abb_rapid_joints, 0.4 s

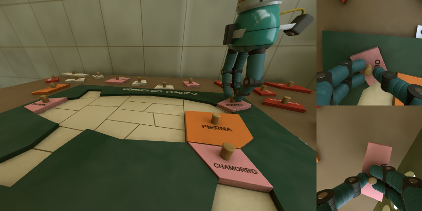R joints 103 123 -91 121 -77 77 -88, 330 -476 78, 0 0 -100, 29 -96 0, 2, tips 0 -9 145, 12 8 147, -12 11 147. L joints 115 13 -77 78 91 -80 80, 423 -180 45, 2 -12 -99, -99 15 -4, 10, tips 0 14 146, 12 -13 147, -12 -13 147. Torso joints 426. Base. Head 0 28. Camera 193 0 133, 88 0 -47, 0 -100 0
T_ROB_R: MoveAbsJ [102.6,122.9,-90.8,121.3,-76.7,76.8,-88.2], vmax, fine, tool0;
T_ROB_R: g_MoveTo 1.6;
T_ROB_R: Set_thumb [0.0,-9.2,145.4];
T_ROB_R: Set_index [11.5,7.9,146.5];
T_ROB_R: Set_middle [-11.5,11.2,147.0];
T_ROB_L: MoveAbsJ [114.8,13.5,-77.3,78.4,91.4,-79.8,80.2], vmax, fine, tool0;
T_ROB_L: g_MoveTo 9.8;
T_ROB_L: Set_thumb [0.0,13.7,145.6];
T_ROB_L: Set_index [11.5,-13.0,146.9];
T_ROB_L: Set_middle [-11.5,-13.4,146.8];
Set_torso [425.9];
Set_base [0.0,0.0,0.0];
Set_head [-0.1,28.0];

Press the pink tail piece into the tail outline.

T_ROB_R: g_MoveTo 0.0;
T_ROB_R: Set_thumb [0.0,-6.0,144.0];
T_ROB_R: Set_index [11.5,6.9,146.1];
T_ROB_R: Set_middle [-11.5,7.2,145.8];
T_ROB_L: MoveAbsJ [114.1,13.4,-77.7,78.6,90.7,-79.2,80.4], vmax, fine, tool0;
T_ROB_L: g_MoveTo 0.4;
T_ROB_L: Set_thumb [0.0,10.0,145.0];
T_ROB_L: Set_index [11.5,-8.5,146.3];
T_ROB_L: Set_middle [-11.5,-5.9,146.8];
Set_base [-0.1,0.3,0.0];
